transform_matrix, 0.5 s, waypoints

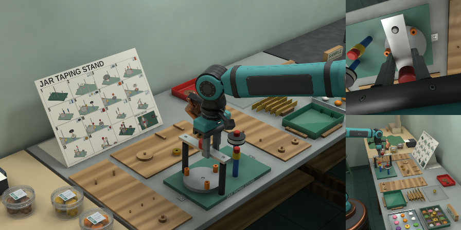R 515 80 129, 0 0 -100, 19 98 0, 29. Base. Camera -201 1247 997, 52 -71 -48, -81 -59 0
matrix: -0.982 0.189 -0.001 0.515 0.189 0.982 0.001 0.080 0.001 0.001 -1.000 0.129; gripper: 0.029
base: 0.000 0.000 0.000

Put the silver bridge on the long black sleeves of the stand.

matrix: -0.982 0.189 0.001 0.515 0.189 0.982 0.001 0.080 -0.001 0.001 -1.000 0.126; gripper: 0.000
